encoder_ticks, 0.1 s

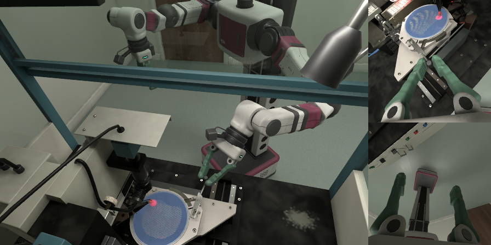R joints 102 -1 20 -158 115 -151, 525 51 1103, 0 0 -100, 0 -100 0, 100. L joints 16 73 91 -121 56 19, 534 459 1000, 77 14 -63, 18 -98 0, 13. Torso joints 721. Camera 707 760 1563, -28 -66 -70, -87 48 -10
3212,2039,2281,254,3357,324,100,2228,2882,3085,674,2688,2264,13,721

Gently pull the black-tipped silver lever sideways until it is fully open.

3223,2039,2255,255,3343,319,100,2227,2885,3077,674,2684,2263,9,721
